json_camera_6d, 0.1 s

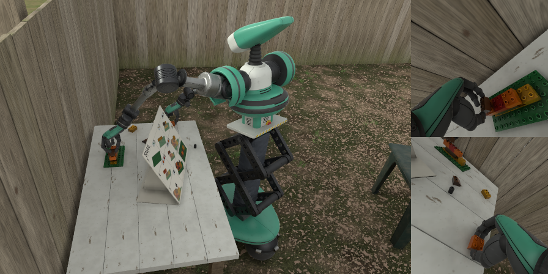R -211 -88 1885, -6 83 55, -98 5 -19, 26, tips 15 23 124, 23 63 125, 6 64 125, -10 43 56, -22 42 51. L -467 66 1515, -2 95 32, 93 -10 35, 21, tips 9 -26 123, 26 -69 126, 5 -55 121, -11 -43 55, -22 -42 51. Base. Camera 1001, 5 -83 -55
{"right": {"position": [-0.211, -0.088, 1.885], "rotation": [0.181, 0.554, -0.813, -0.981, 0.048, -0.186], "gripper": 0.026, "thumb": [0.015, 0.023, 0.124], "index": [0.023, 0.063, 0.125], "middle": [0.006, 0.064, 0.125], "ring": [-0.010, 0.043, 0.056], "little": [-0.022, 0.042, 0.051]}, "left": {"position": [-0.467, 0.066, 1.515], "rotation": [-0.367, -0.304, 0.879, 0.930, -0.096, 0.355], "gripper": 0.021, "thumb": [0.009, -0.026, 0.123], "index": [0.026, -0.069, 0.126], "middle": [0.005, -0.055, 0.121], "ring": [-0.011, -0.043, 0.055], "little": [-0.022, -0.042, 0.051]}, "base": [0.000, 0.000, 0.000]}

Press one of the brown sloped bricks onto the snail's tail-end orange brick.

{"right": {"position": [-0.211, -0.087, 1.886], "rotation": [0.181, 0.555, -0.812, -0.982, 0.049, -0.185], "gripper": 0.011, "thumb": [0.020, 0.054, 0.114], "index": [0.021, 0.043, 0.117], "middle": [0.006, 0.054, 0.120], "ring": [-0.010, 0.043, 0.056], "little": [-0.021, 0.042, 0.050]}, "left": {"position": [-0.467, 0.063, 1.513], "rotation": [-0.366, -0.304, 0.880, 0.930, -0.096, 0.354], "gripper": 0.039, "thumb": [0.012, -0.016, 0.124], "index": [0.025, -0.078, 0.125], "middle": [0.005, -0.072, 0.124], "ring": [-0.011, -0.042, 0.059], "little": [-0.022, -0.041, 0.054]}, "base": [0.000, 0.000, 0.000]}
